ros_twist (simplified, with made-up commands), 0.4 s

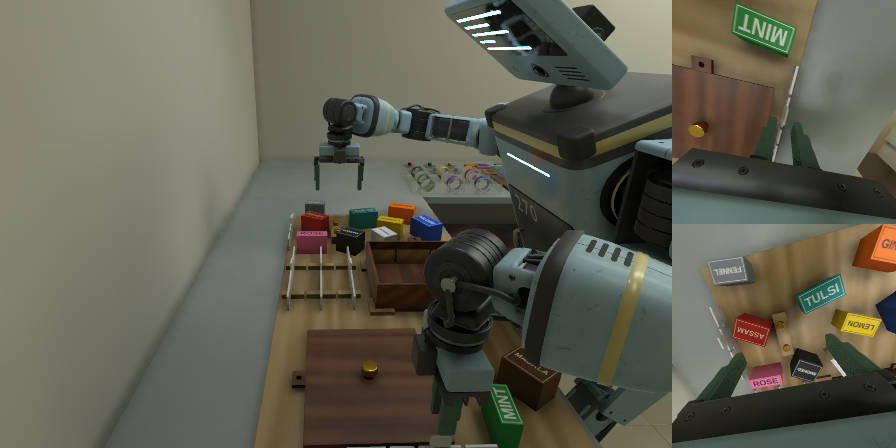R 504 -367 160, 0 -1 -100, -100 -1 0, 110. L 404 387 98, 0 0 -100, 0 100 0, 21. Base. Camera 559 754 511, -4 -92 -39, -100 4 2

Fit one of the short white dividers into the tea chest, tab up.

right_twist: {linear: {x: 0.000, y: 0.000, z: 0.000}, angular: {x: 0.00, y: 0.00, z: 0.00}}
right_gripper: {position: 0.110}
left_twist: {linear: {x: -0.004, y: 0.006, z: -0.032}, angular: {x: 0.00, y: 0.00, z: 0.00}}
left_gripper: {position: 0.021}
cmd_vel: {linear: {x: 0.000, y: 0.000}, angular: {z: 0.000}}
